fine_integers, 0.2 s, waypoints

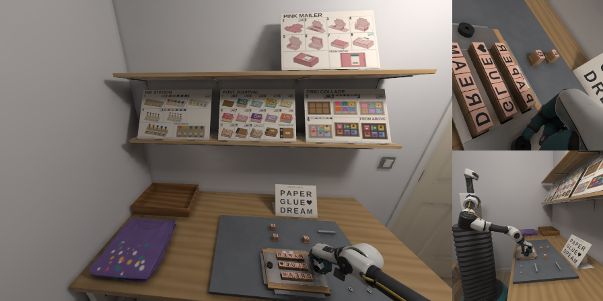R 374 -509 57, 0 -1 -100, 97 25 0, 7, tips 15 32 124, 15 64 125, 6 44 72, -10 40 63, -21 39 57. Base. Camera 77 -30 757, 90 -24 -37, -26 -96 0
37407,-50915,5729,19207,24722,-112,685,1459,3200,12382,1513,6371,12456,647,4399,7162,-980,4022,6315,-2096,3917,5715,0,0,0

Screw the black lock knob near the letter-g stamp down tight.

37303,-50814,5297,19922,24195,37,40,1874,6356,10946,2119,3478,11195,647,4400,6859,-984,4028,6109,-2006,3917,5442,-2,3,3
